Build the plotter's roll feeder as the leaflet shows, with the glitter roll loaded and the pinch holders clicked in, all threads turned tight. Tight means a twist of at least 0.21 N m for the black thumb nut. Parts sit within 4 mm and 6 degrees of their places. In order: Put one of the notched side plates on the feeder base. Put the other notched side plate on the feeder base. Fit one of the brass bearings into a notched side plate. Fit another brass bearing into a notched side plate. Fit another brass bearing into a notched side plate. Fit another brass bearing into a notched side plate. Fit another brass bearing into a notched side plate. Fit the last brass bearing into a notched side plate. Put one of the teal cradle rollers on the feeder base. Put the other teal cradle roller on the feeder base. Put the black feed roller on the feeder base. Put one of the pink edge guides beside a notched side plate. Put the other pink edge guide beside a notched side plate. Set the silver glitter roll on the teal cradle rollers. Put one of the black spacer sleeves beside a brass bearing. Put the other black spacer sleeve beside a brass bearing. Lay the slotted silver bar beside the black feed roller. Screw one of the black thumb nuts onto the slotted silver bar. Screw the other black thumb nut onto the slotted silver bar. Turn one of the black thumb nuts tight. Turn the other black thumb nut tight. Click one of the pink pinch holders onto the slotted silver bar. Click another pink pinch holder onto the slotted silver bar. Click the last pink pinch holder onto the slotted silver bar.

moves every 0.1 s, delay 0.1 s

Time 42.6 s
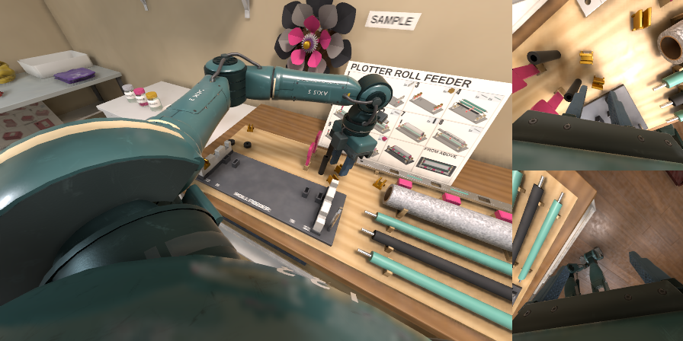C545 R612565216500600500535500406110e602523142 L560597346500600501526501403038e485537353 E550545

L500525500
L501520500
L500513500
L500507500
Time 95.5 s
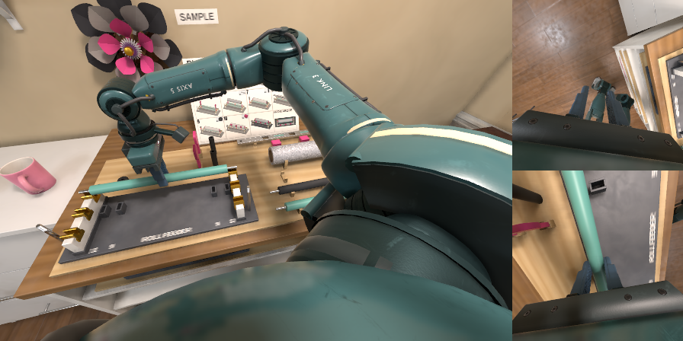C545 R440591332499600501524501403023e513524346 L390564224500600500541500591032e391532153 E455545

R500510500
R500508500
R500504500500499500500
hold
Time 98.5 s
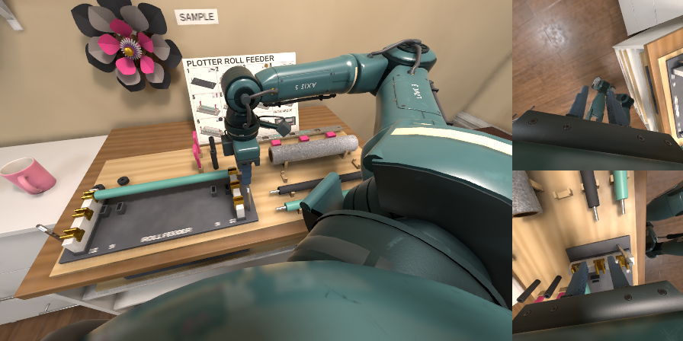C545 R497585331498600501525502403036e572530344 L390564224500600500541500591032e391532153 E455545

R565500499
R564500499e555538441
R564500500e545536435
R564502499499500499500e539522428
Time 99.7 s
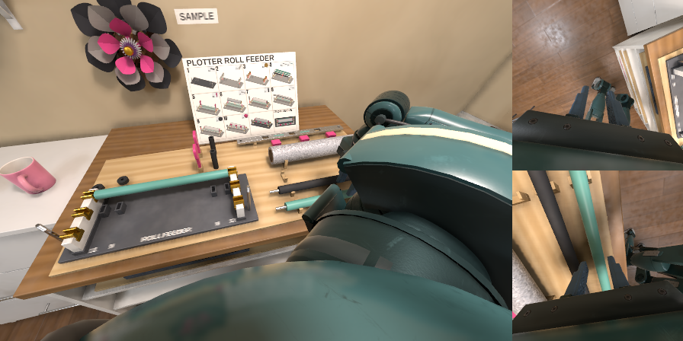C545 R561596330499600500525500403036e615546278 L390563224500600500541500591032e391532153 E455545

R499500500500500499500
hold
R500500500
hold
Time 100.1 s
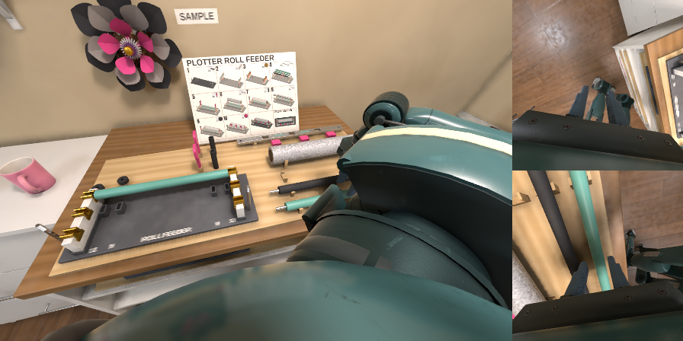C545 R561596330500600500525500403036e615546278 L390563224500600500541500591032e391532153 E455545

hold
R500510500501501500500
R500519499
R501521499e500503496
R501517500
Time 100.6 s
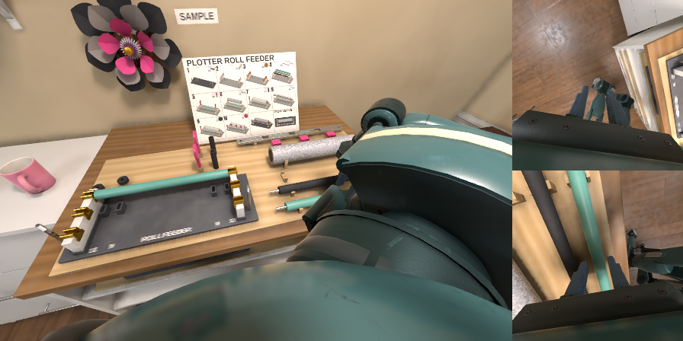C545 R561600330500600501524501403036e615545278 L390563224500600500541500591032e391532153 E455545

R500510500
hold
hold
R500500500500500500464
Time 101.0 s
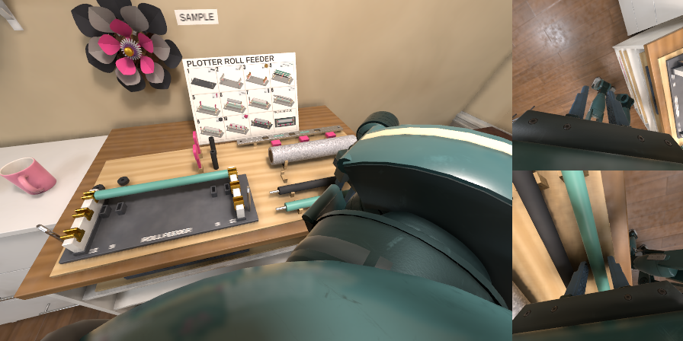C545 R561605330500600501524501403036e615547277 L390564224500600500541500591032e391532153 E455545

R500500500
hold
hold
hold
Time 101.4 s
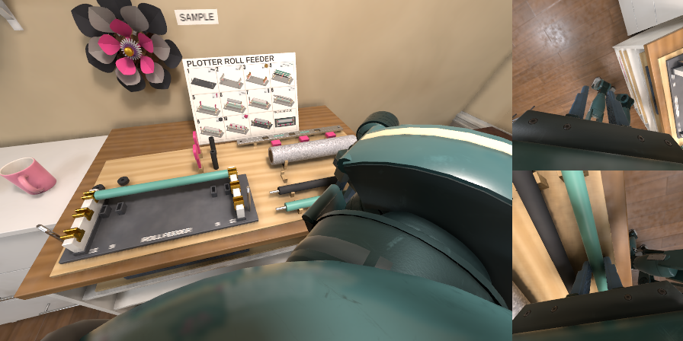C545 R561605330500600501524501403023e615547277 L390564224500600500541500591032e391532153 E455545

hold
R500494500
R500486500
R499474500e501500500
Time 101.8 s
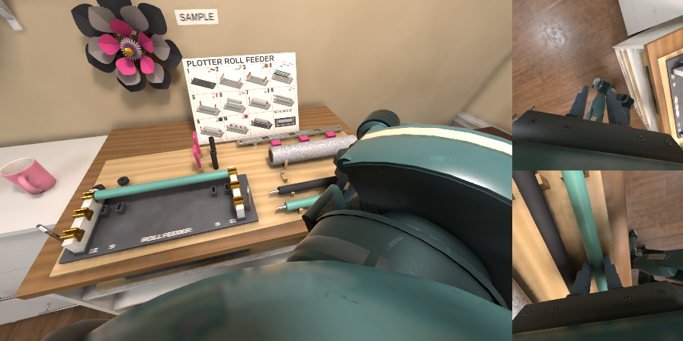C545 R561604330500600501524501403023e615547277 L390564224500600500541500591032e391532153 E455545

R497464500e500502505
R491458499e501491512
R482457499e500481524
R470462498e497473536 Le500501500
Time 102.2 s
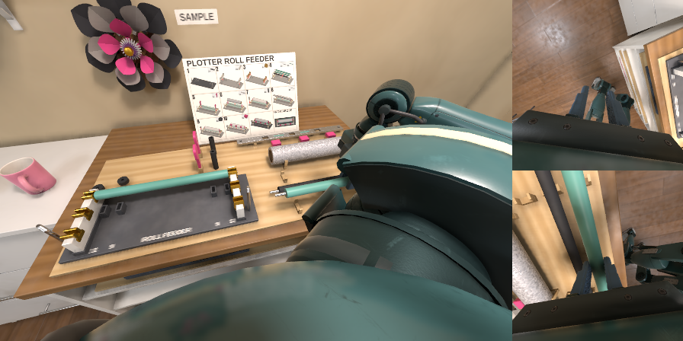C545 R558588330499600501524501403023e615545279 L390563224500600500541500591032e391532153 E455545

R460470497e492479548 Le500501500
R457482498
R472492500499500501500
R490498500
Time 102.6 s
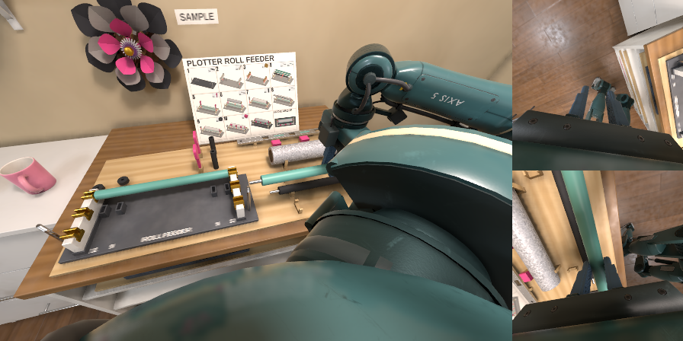C545 R543577329500600501524501403023e612537298 L390563224500600500541500591032e391532153 E455545

hold
hold
hold
R495500500
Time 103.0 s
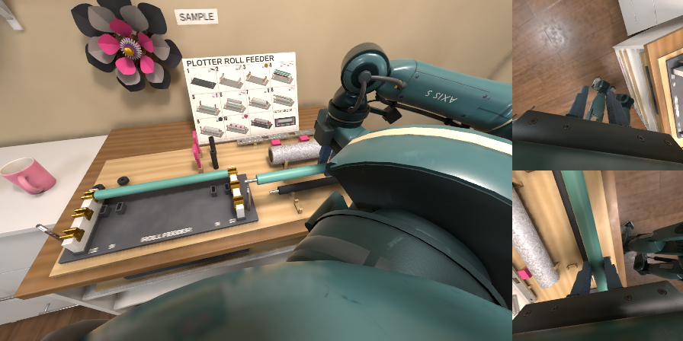C545 R542577329499600500524500403023e611537301 L390563224500600500541500591032e391532153 E455545

R488499500
R476499500
R465499498
R456500496
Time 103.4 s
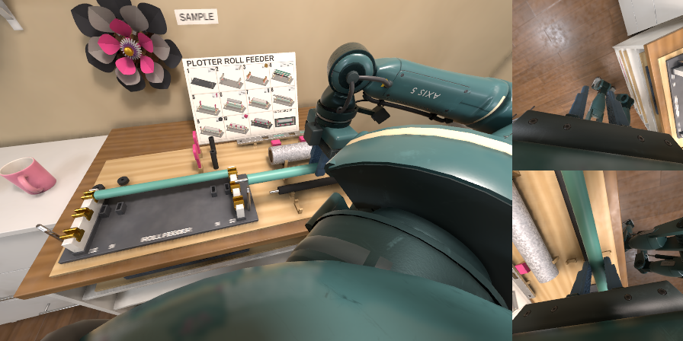C545 R534577329499600500524500403023e608536308 L390563224500600500541500591032e391532153 E455545

R452500494
R449499494
R448499495
R448499495501500500500
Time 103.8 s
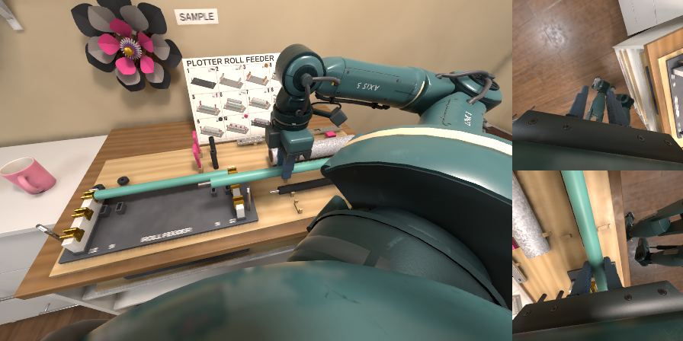C545 R514577326500600500524500403023e591537331 L390563224500600500541500591032e391532153 E455545

R448499495e439502536 Le500500501
R448499495
R449499496
R449499495
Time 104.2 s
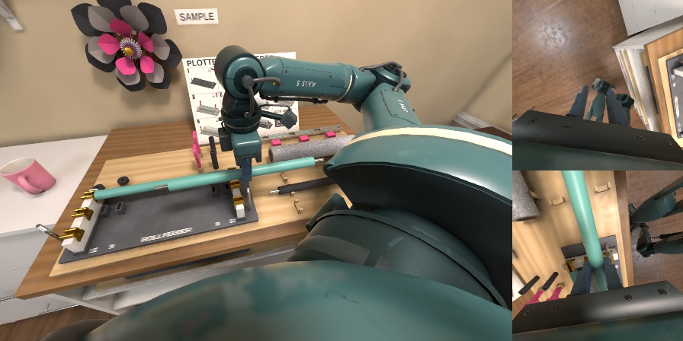C545 R489577324500600501523501403023e558538349 L390563224500600500541500591032e391532153 E455545

R449499495
R448499496
R448499496
R448499496500499501500
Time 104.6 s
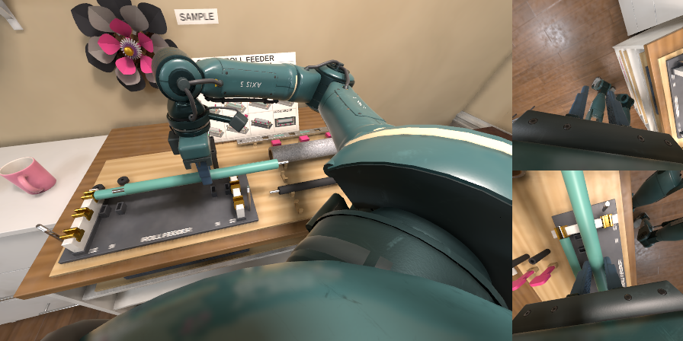C545 R467577321501600501523501403023e533539352 L390563224500600500541500591032e391532153 E455545

R449501496
R454511496e459500492
R461520497
R472522499
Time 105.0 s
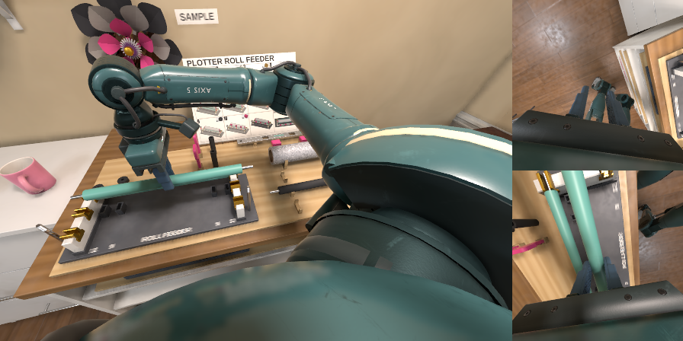C545 R449580319500600501524501403023e519539349 L390563224500600500541500591032e391532153 E455545

R483519500
R493511500
hold
hold
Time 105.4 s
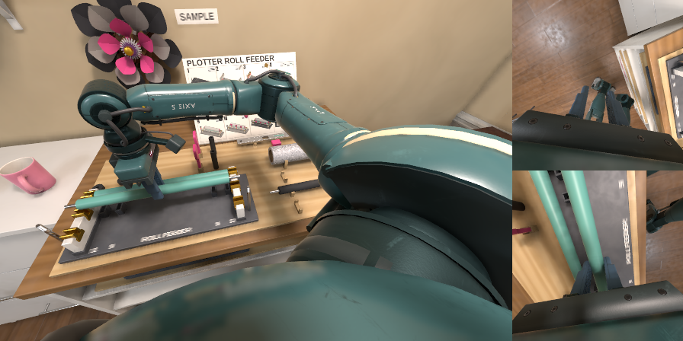C545 R443587319500600501524501403023e512542347 L390563224500600500541500591032e391532153 E455545

hold
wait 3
R499502500
R499505500499500500500
R500508500
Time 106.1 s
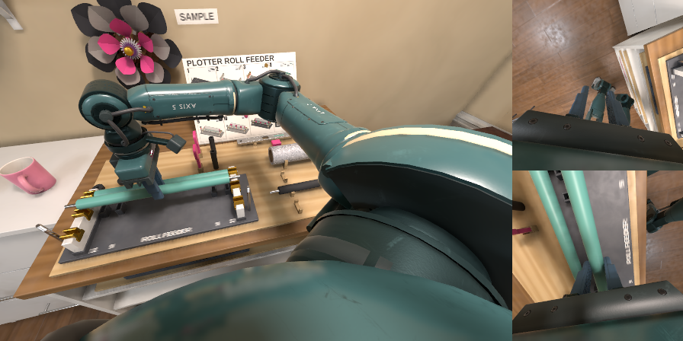C545 R443587319500600501524501403023e512542347 L390563224500600500541500591032e391532153 E455545

R501510500
R501512500
R500512500
R500510500
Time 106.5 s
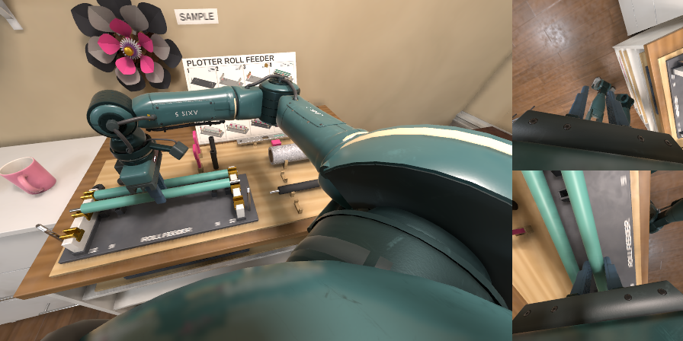C545 R443591319500600500524500403023e513545347 L390563224500600500541500591032e391532153 E455545

R500507500
R500504500
hold
hold
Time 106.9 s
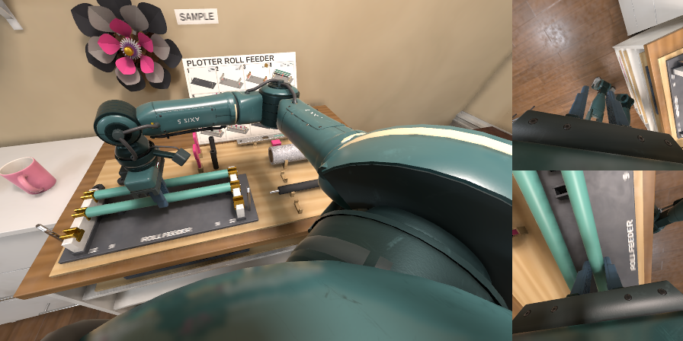C545 R443595319499600500524500403023e513546347 L390563224500600500541500591032e391532153 E455545

hold
hold
R500501500500500500510
R500501500500500500509
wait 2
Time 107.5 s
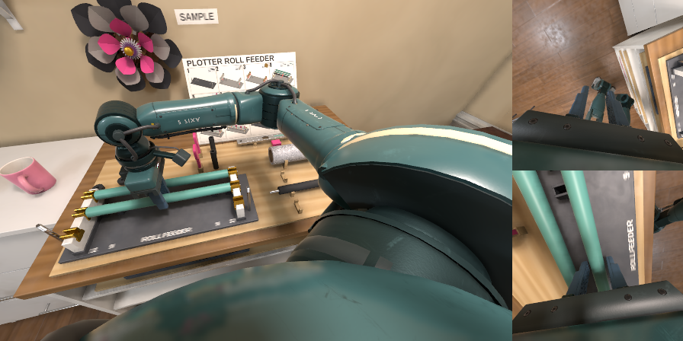C545 R443595319499600500524500403032e513546347 L390563224500600500541500591032e391532153 E455545

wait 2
R500491500
R501482500
R504476501
R510477503
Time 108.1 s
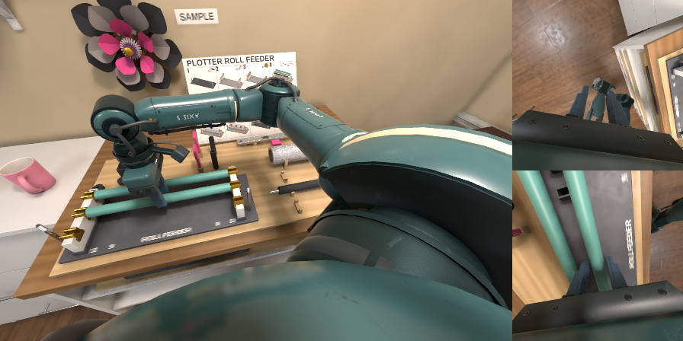C545 R443591319499600500524500403032e513545347 L390563224500600500541500591032e391532153 E455545

R523485505
R535494507500500500504
R548499511
R556500513
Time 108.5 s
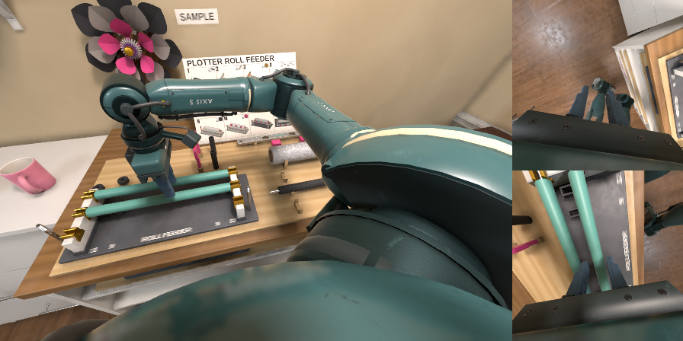C545 R452585321499600500524500403035e521542350 L390563224500600500541500591032e391532153 E455545

R561500513
R562500512500500499500
R562501513
R561500513
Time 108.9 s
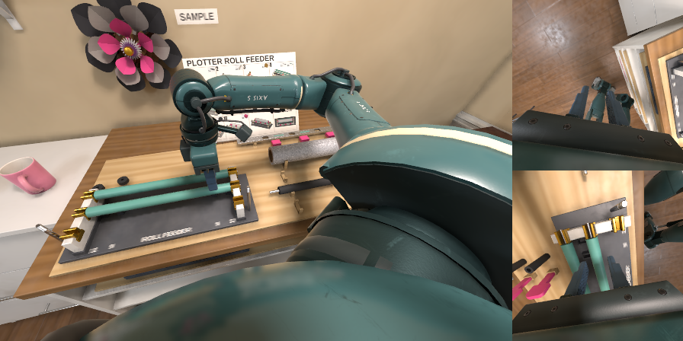C545 R477585327499600500524501403036e548542351 L390563224500600500541500591032e391532153 E455545

R562500513
R562500513
R562500513
R561500513
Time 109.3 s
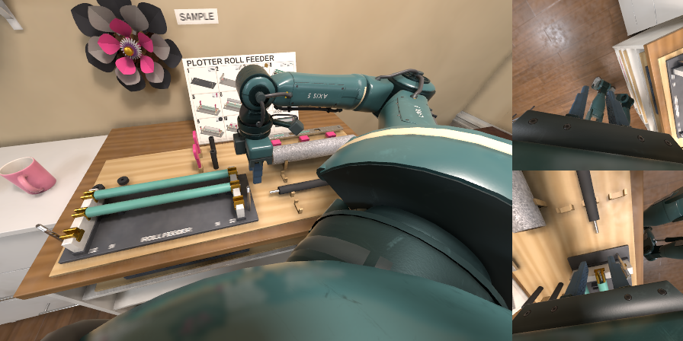C545 R503585332499600500524501403036e578540341 L390563224500600500541500591032e391532153 E455545

R561500513
R561500512e549490441
R561501513e539494441
R560504513e530495443
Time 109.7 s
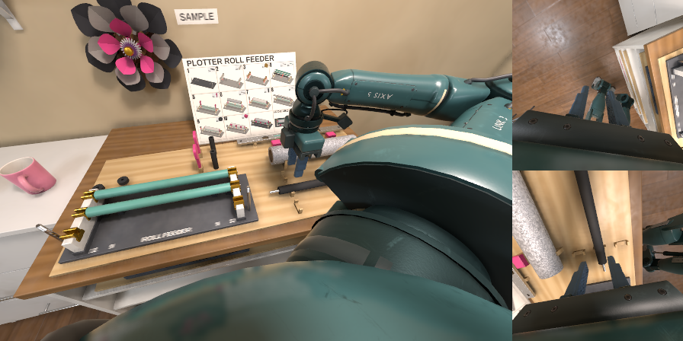C545 R529585338499600500524500403036e602534318 L390563224500600500541500591032e391532153 E455545

R554514512e522496451
R546523510
R532523507
R520518504
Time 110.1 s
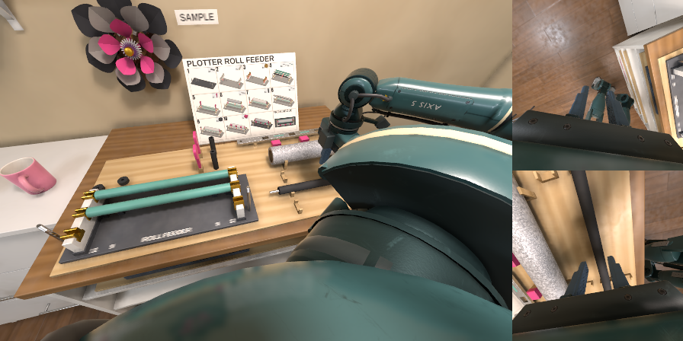C545 R552591343499600500524500403036e612533297 L390564224500600500541500591032e391532153 E455545

R509510502
hold
R500500500501500500500
hold
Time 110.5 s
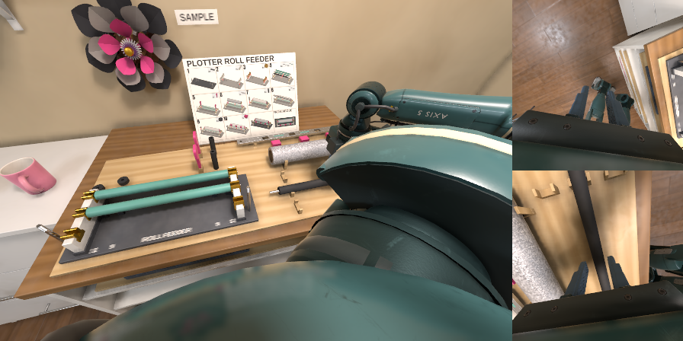C545 R557596344499600500524500403036e613532293 L390564224500600500541500591032e391532153 E455545

hold
hold
hold
R500510500
R500520499
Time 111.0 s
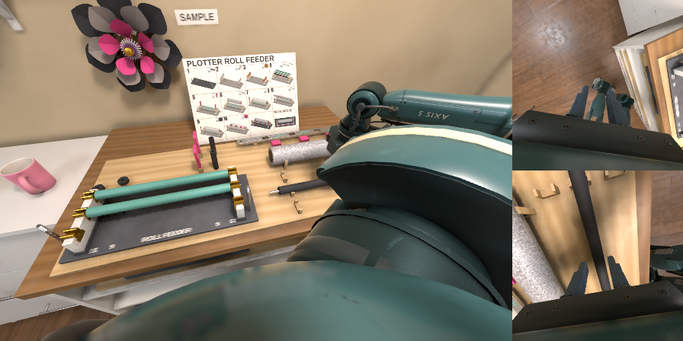C545 R557596344499600501524501403036e613532293 L390564224500600500541500591032e391532153 E455545

R500522499
R500517500
R500509500
R500503500
